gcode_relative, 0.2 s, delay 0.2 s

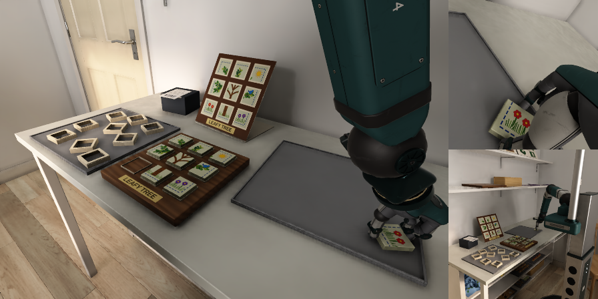R 586 -395 22, 15 11 -98, 60 -80 0, 30, tips 15 14 125, 16 76 126, 7 44 68. Camera 172 -353 351, 66 57 -50, 66 -75 2

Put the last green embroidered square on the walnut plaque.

G91 G1 X0.0 Y0.0 Z0.0 A0.0 B0.0 C0.0 S15.0
